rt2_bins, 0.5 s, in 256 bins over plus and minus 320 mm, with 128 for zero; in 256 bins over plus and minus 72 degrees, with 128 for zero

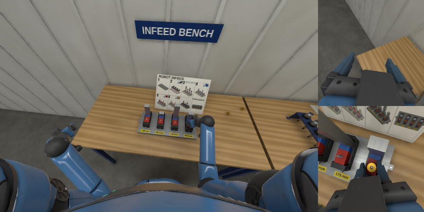R 527 -245 86, 47 16 -87, 32 -95 0, 35. L 392 508 265, 59 55 -60, 71 -70 5, 94. Base. Camera 104 -2 851, 61 -2 -79, -3 -100 0

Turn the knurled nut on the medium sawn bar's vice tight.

0 128 128 128 128 128 227 255 128 128 128 128 128 128 0 128 128 128
